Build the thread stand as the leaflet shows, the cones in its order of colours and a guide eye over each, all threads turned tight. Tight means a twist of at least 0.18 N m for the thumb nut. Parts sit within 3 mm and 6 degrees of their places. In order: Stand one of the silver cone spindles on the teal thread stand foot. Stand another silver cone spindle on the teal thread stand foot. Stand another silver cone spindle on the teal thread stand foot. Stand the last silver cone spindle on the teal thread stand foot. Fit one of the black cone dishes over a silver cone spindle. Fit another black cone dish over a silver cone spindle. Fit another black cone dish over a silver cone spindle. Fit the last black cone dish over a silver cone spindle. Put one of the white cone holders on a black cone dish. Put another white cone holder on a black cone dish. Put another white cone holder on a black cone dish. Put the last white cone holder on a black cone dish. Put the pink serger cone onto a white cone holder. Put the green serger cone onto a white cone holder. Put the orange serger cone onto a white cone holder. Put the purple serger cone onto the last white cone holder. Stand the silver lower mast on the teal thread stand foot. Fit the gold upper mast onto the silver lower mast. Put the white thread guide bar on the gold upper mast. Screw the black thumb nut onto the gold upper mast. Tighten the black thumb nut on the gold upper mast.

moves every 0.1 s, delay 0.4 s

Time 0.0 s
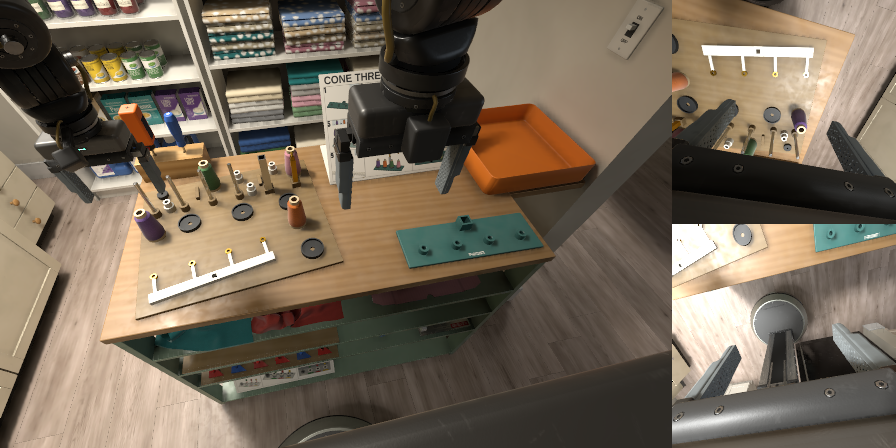C552 R516567314500600500598500520110e578491321 L405600345500600500402500480110e380515291 E488552

hold
B498500506
B494500518
B491500529
R498499497 L498499497 B491500530
B495500518
R500500500 L500500500
B499500501
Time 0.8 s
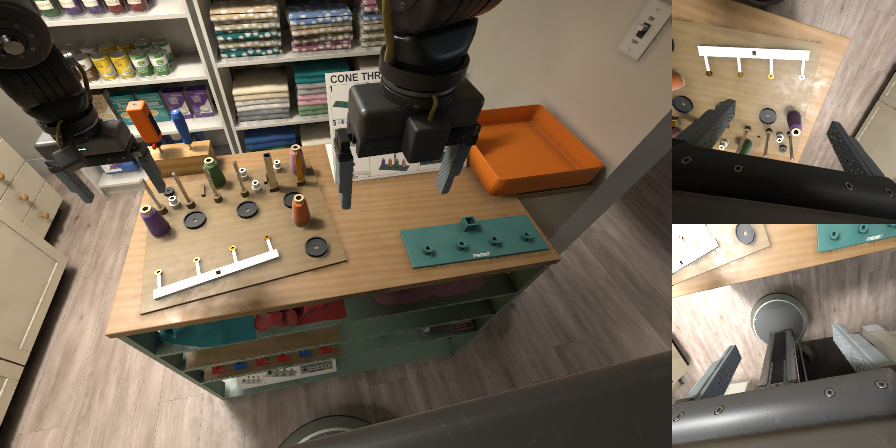C552 R516568313500600500598500520110e578491319 L405600345500600500402500480110e380514292 E488552

B499500502
B498500505
B498500507
B497500509
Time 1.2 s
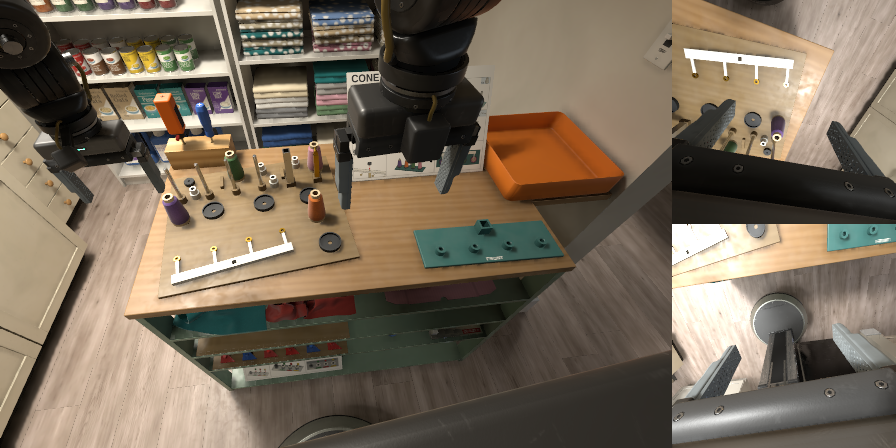C552 R516567314500600500598500520110e579491322 L405600346500600500402500480110e381515292 E488552

B497500510
B496500511
B496500512
B496500513
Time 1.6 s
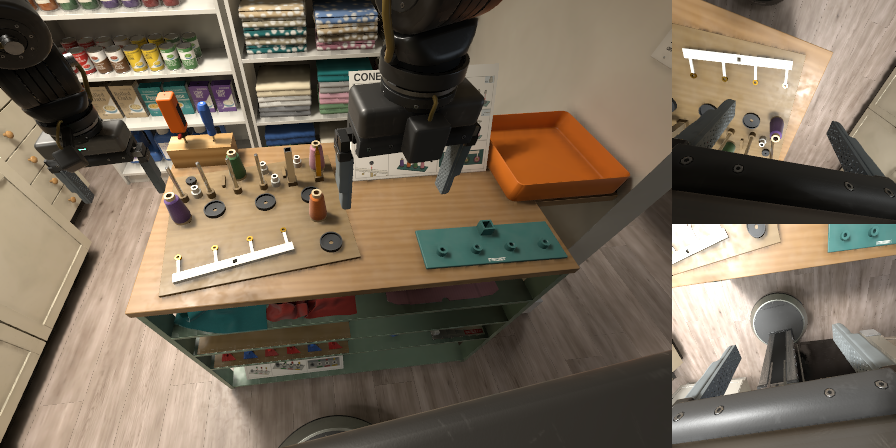C552 R516567314500600500598500520110e578491321 L405600345500600500402500480110e380515292 E488552

B496500514
B495500515
B495500516
B495500517
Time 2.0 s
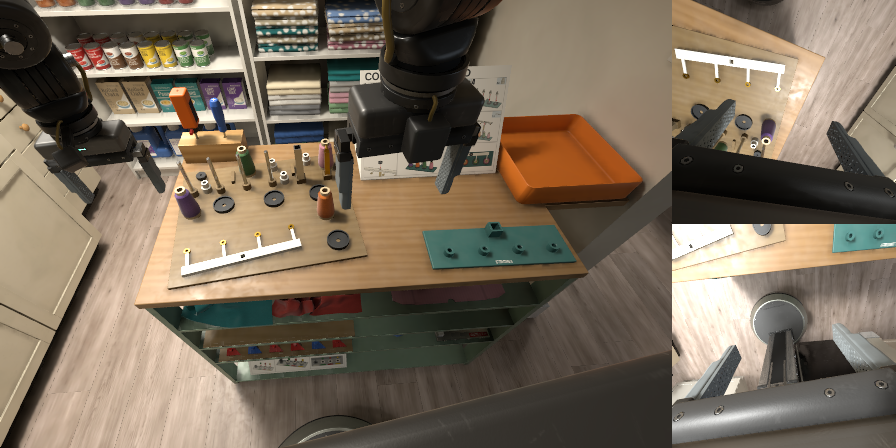C552 R516568313500600500598500520110e578491320 L405601345500600500402500480110e380515291 E488552

B495500518
B494500518
B494500518
B494500518
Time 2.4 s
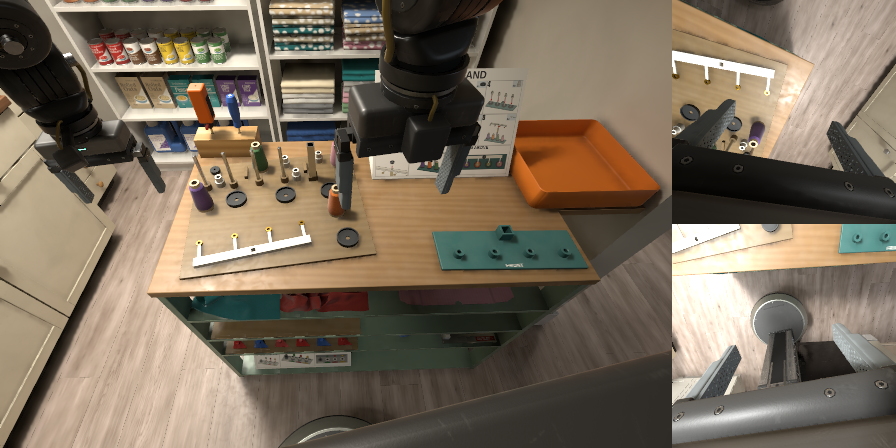C552 R516567314500600500598500520110e579491320 L405600345500600500402500480110e381515293 E488552

B494500519
B494500518
B494500518
B495500517
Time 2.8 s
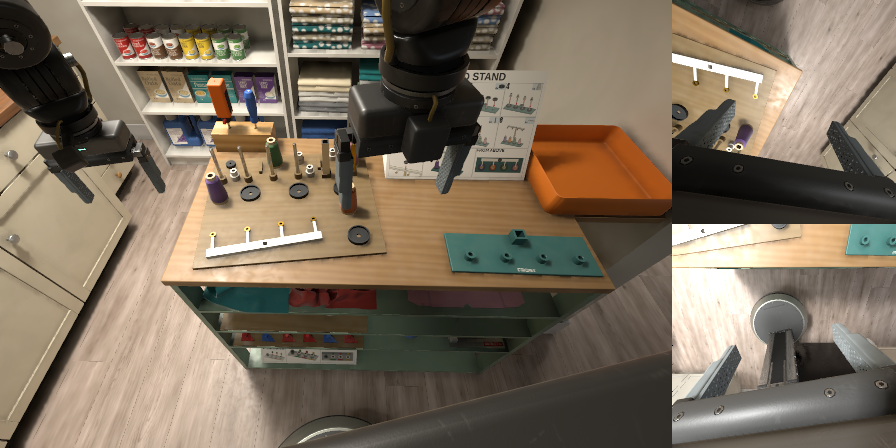C552 R516568314500600500598500520110e578491320 L405600345500600500402500480110e380515291 E488552

B495500517
B495500516
B495500516
B495500514
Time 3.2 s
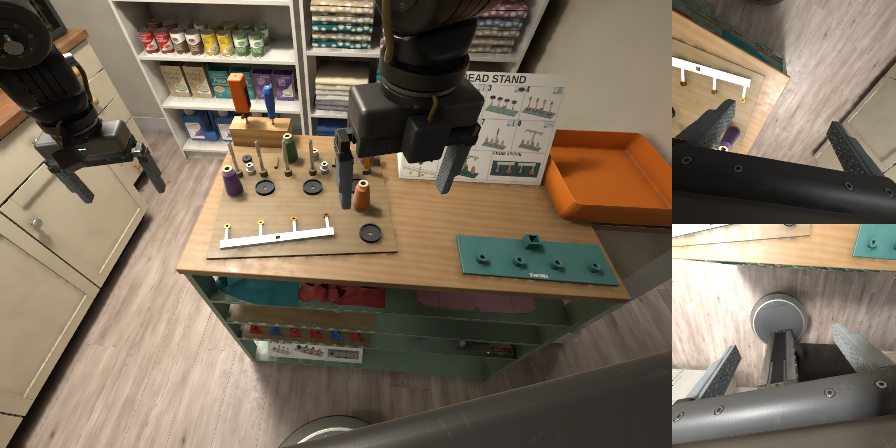C552 R516568314500600500598500520110e578491321 L405600345500600500402500480110e380515291 E488552

B495500513
B496500512
B497500511
B497500510
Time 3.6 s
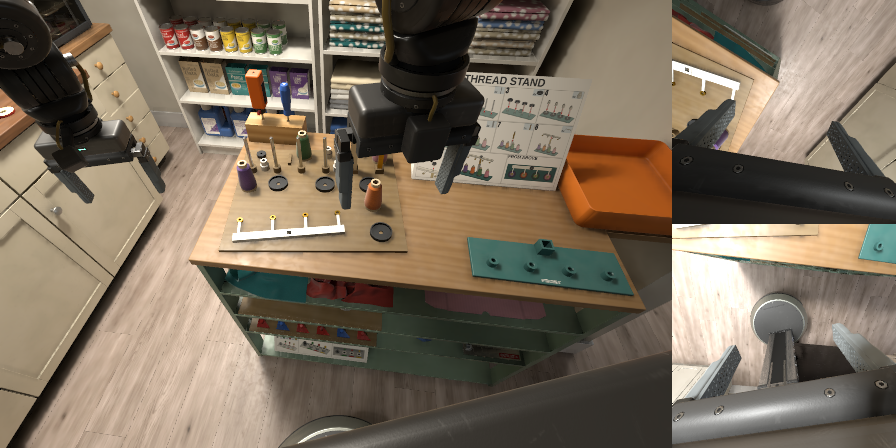C552 R516567314500600500598500520110e578491320 L405600345500600500402500480110e380515292 E488552

B497500508
B498500507
B499500506
B499500504
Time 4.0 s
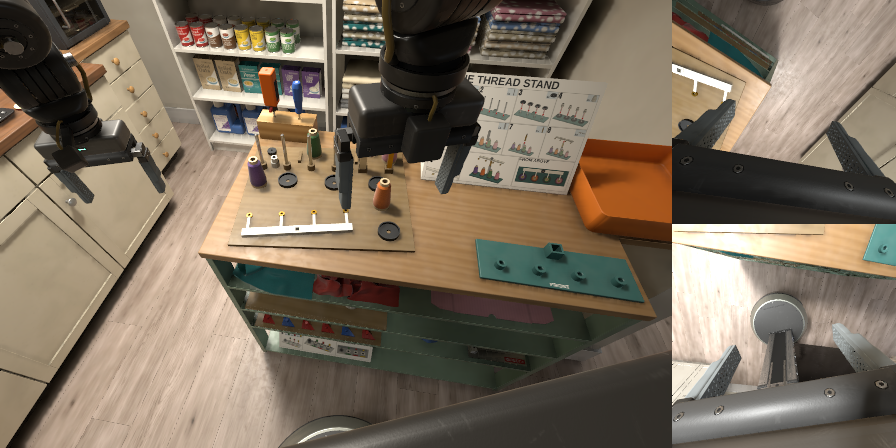C552 R516567314500600500598500520110e578491321 L405600345500600500402500480110e380515292 E488552

hold
hold
hold
hold
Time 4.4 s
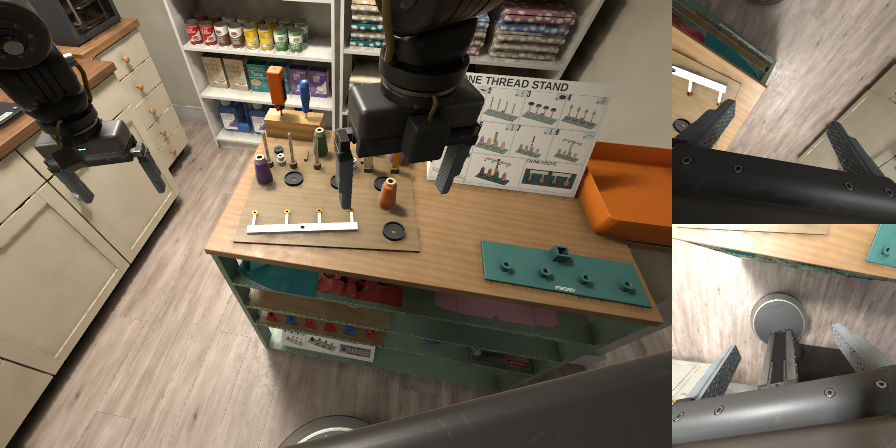C552 R516567314500600500598500520110e578491321 L405600345500600500402500480110e380515292 E488552

hold
hold
hold
hold
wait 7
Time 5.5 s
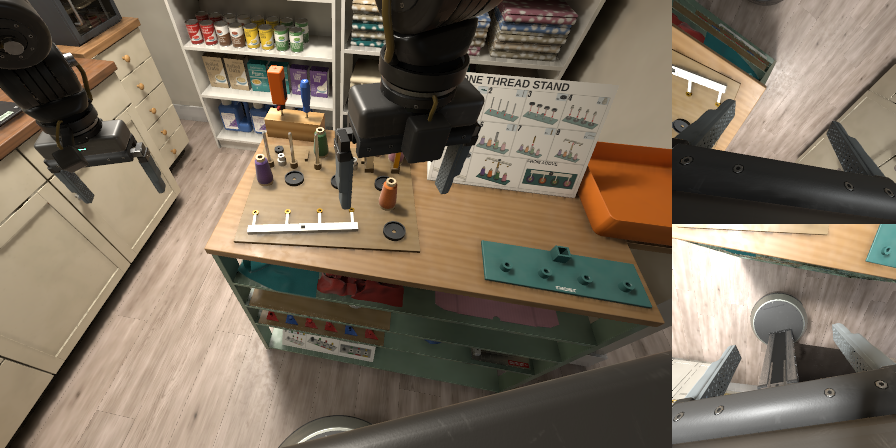C552 R516568314500600500598500520110e578491321 L405600345500600500402500480110e380515291 E488552

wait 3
B500500499
B500500494
B501500486
B502500477
L502500501 B502500470
R502500501 B502500462
R502500500 B503500455
L502499500 B504500448
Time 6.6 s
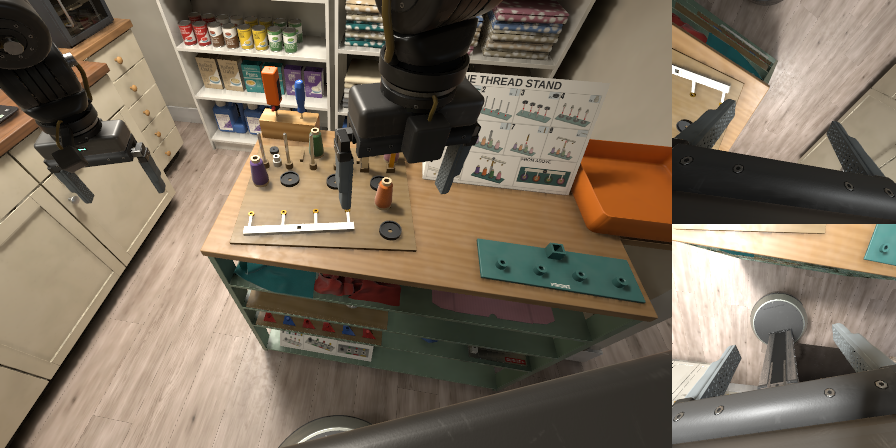C552 R516567314500600500598500520110e578491321 L405600345500600500402500480110e380515291 E488552

B504500441
B504500435
B505500430
B505500426
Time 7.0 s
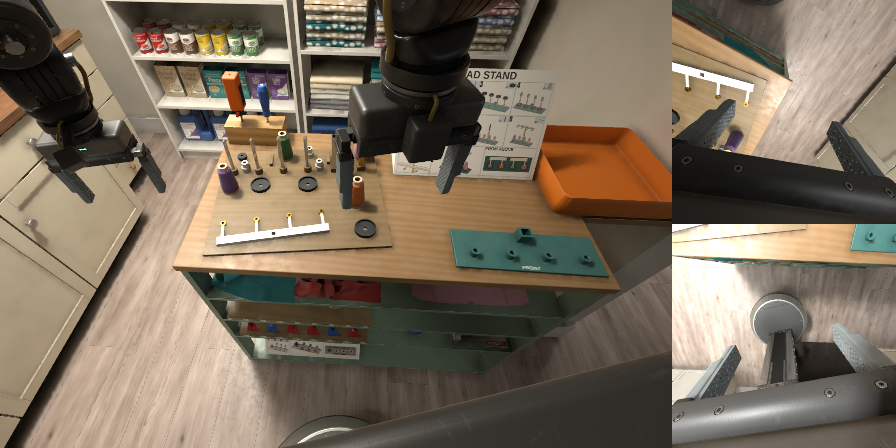C552 R516567314500600500598500520110e576491322 L405601346500600500402500480110e379515289 E488552

B506500421
R501500499 L501500500 B506500418
B506500416
B505500415
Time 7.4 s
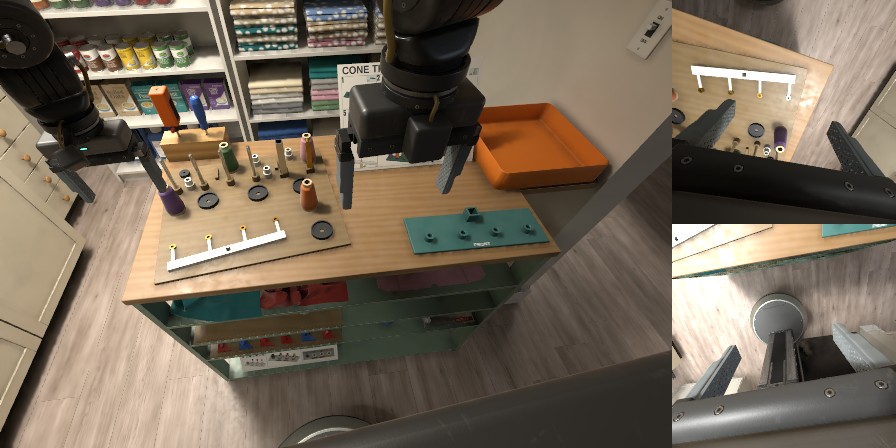C552 R516568314500600500598500520110e575491322 L406600346500600500402500480110e378515288 E488552

B506500413
B506500414
B506500415
B506500415
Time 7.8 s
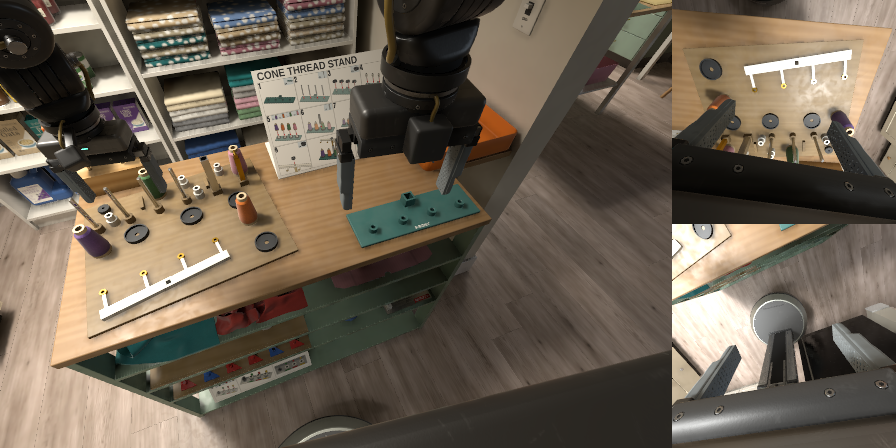C552 R516568313500600500598500520110e575491322 L406601346500600500402500479110e378515287 E488552

B506500420
B506500422
B505500425
B505500432
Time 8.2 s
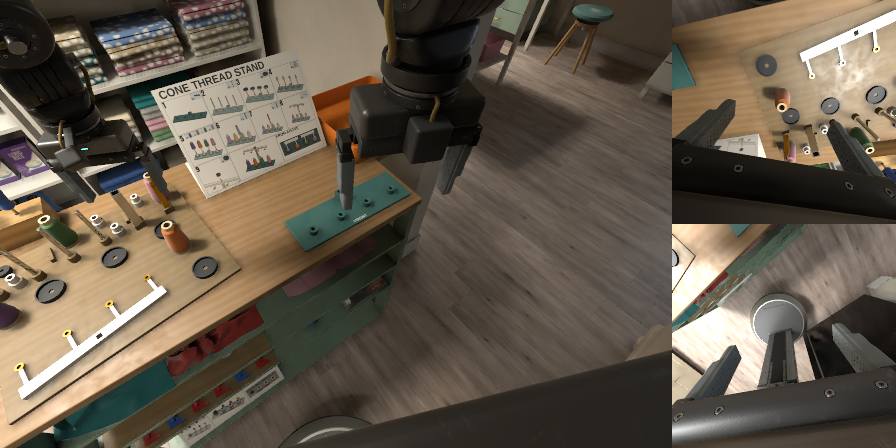C552 R516568313500600500598500520110e575491322 L406601346500600500402500480110e378515288 E488552

L500499499 B504500438
B504500443
B504500449
L499500499 B503500457
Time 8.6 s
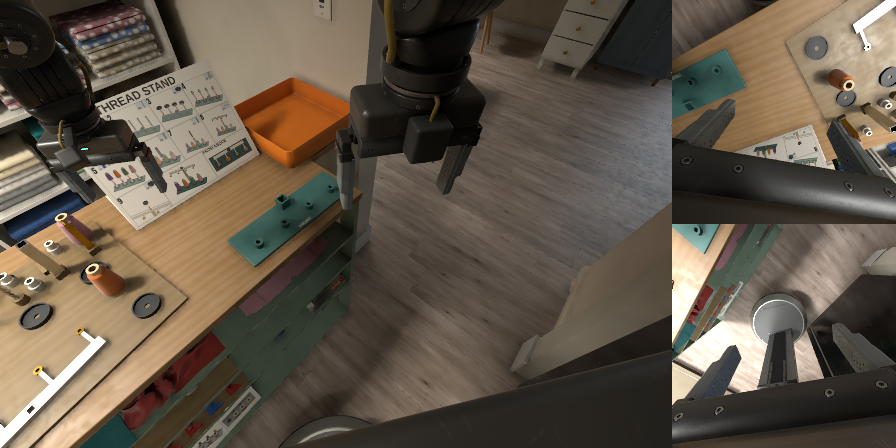C552 R516568313500600500598500520110e576491322 L406601346500600500402500480110e379515288 E488552

B503500464
R499500500 B502500473
L498499499 B502500481
B501500489
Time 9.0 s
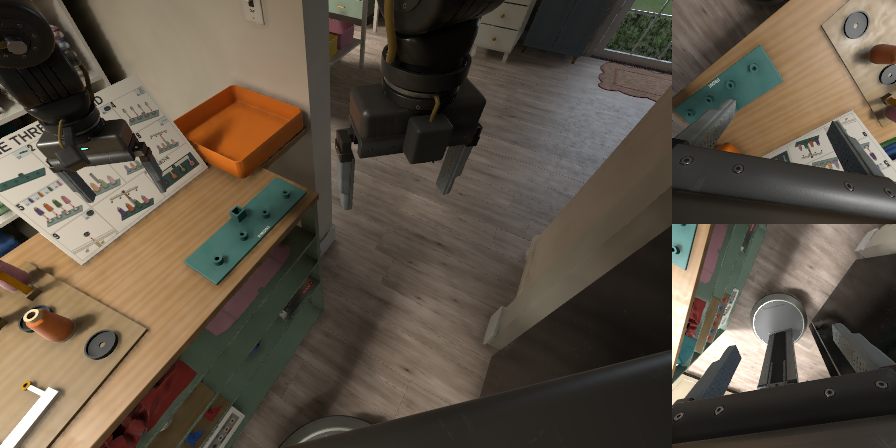C552 R516568313500600500598500520110e576491322 L406600346500600500402500480110e379515290 E488552

R498499499 L498500498 B503500496
B513500500
B529500501
B542500499
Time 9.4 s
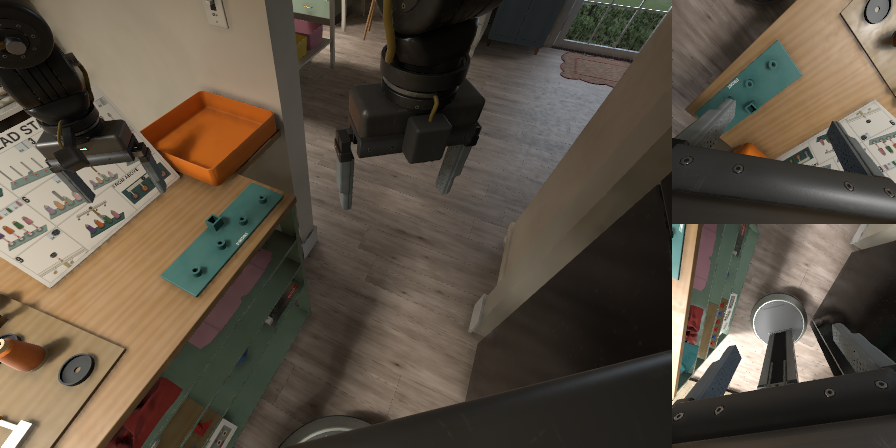C552 R516568314500600500598500520110e577491321 L405600346500600500402500480110e380515291 E488552

L499504508 B548500498
B545500498
B534500499
B517500499
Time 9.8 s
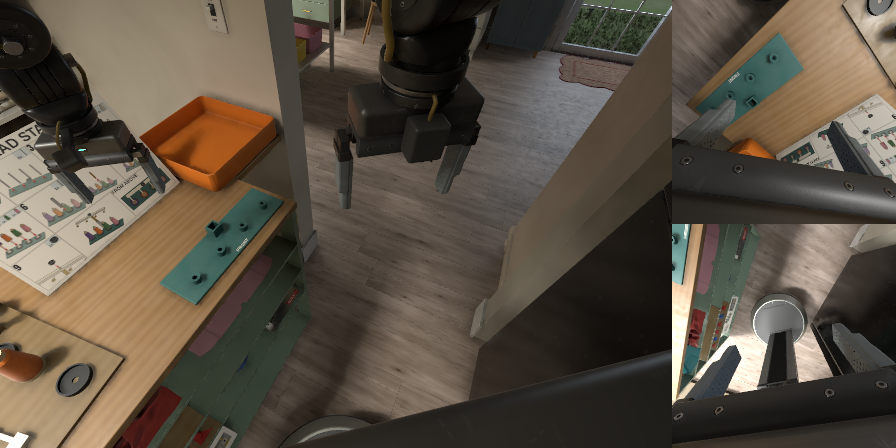C551 R516567314500600501598500520110e578491321 L405600346500600501402500480110e380515292 E488552

hold
hold
hold
hold
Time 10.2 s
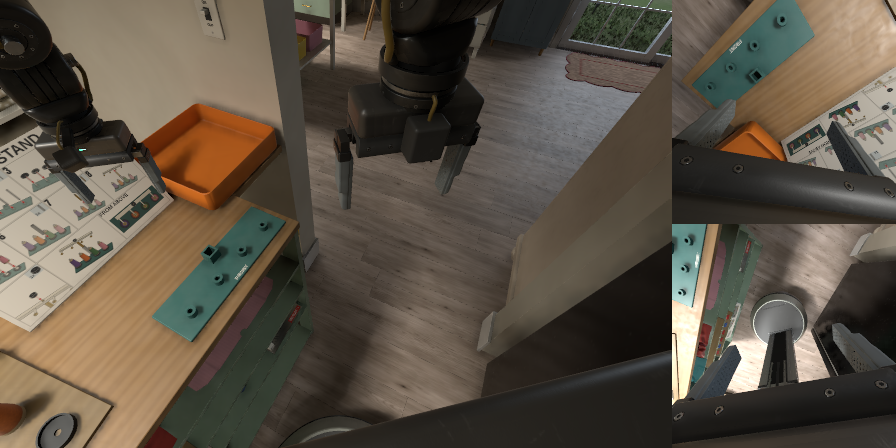C552 R516568313500600499598500520110e578491317 L405602344500600499402500480110e381515288 E488552

hold
hold
hold
hold
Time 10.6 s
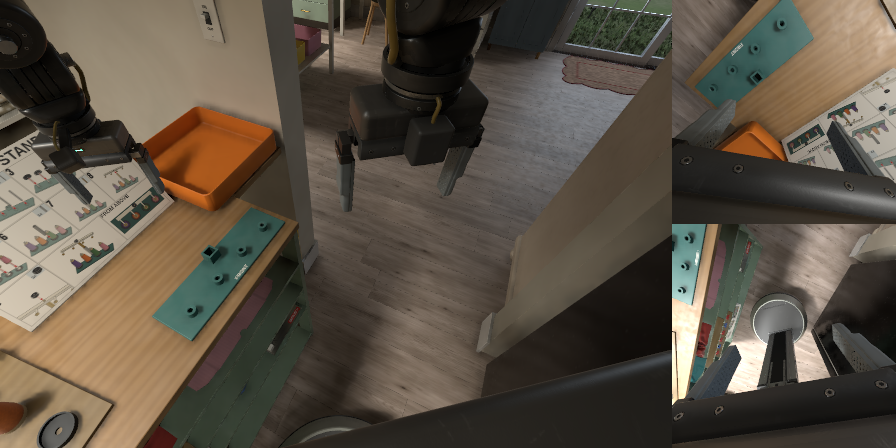C551 R516567313500600501598500521110e578491322 L405599345500600501402500480110e379514293 E488552

hold
L501496495
hold
E505500
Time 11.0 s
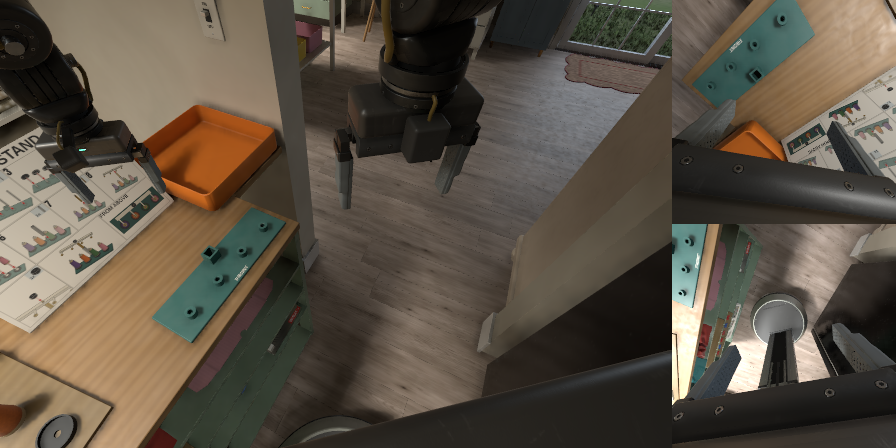C552 R516568313500600499598500520110e578491318 L405601345500600499402500480110e380515289 E488552

E526502
E558504
E591506
E614507
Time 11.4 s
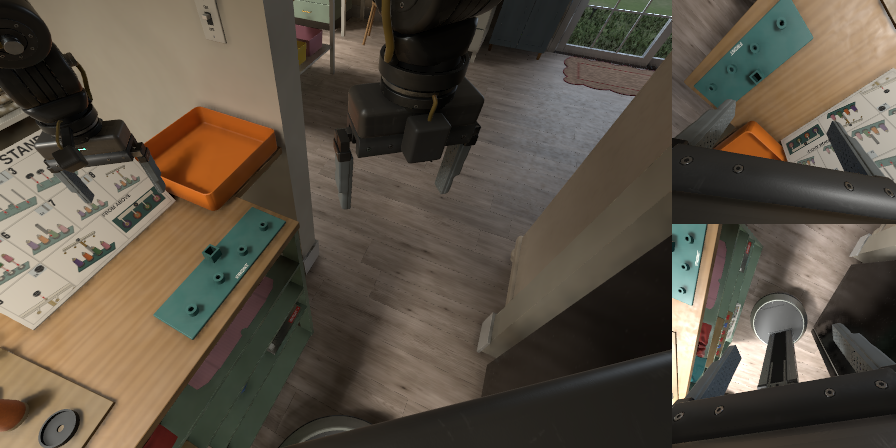C552 R516567314500600500598500520110e578491321 L405600346500600500402500480110e380515292 E488552

E620507
E607506
E578504
hold
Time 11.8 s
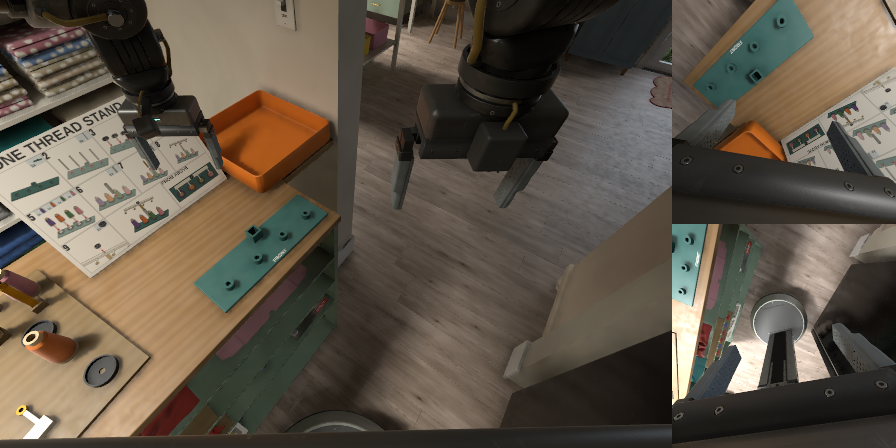C553 R535567307500600500600500496110e598491299 L436600365500600500400500504110e399514319 E502553

hold
hold
L500500499
hold
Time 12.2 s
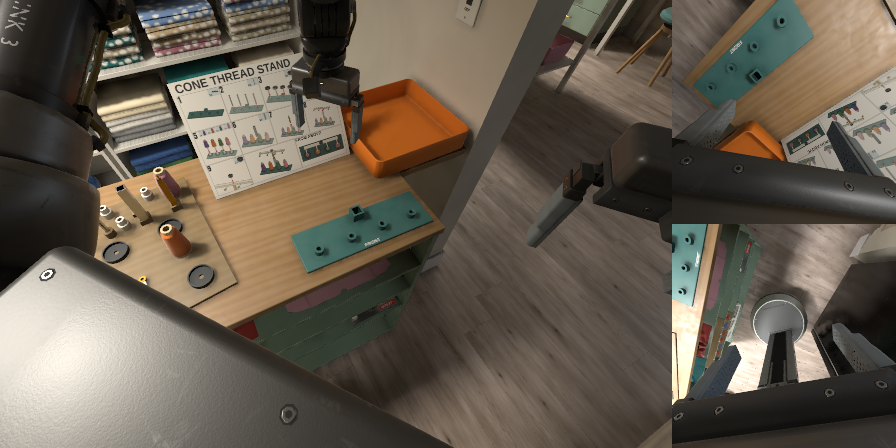C554 R564567285500600500589500455110e617490251 L498600379500600500411500545110e444514352 E527554

hold
hold
L489501505501505501460
L477504510502510501460
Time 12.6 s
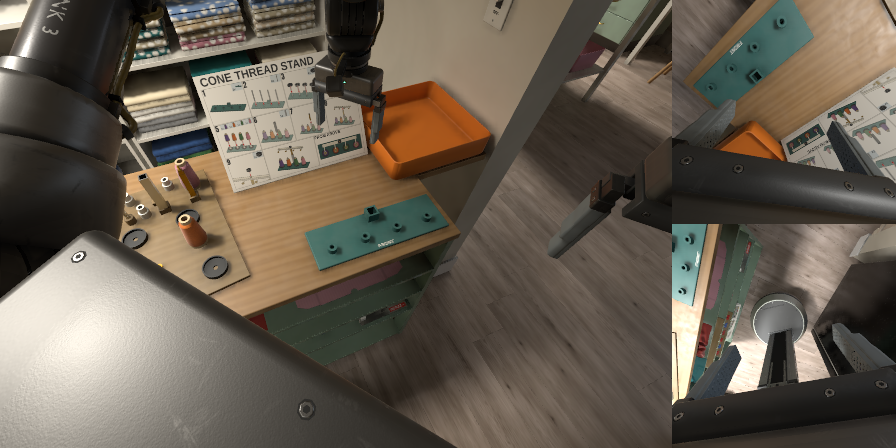C554 R566567282500600500587500451110e618490247 L504600379500600500413500549110e449514355 E529554

L461507517503517502460
L450510520504522502460
L443511522505525503460e459501498
L441511520505526504460e458499495
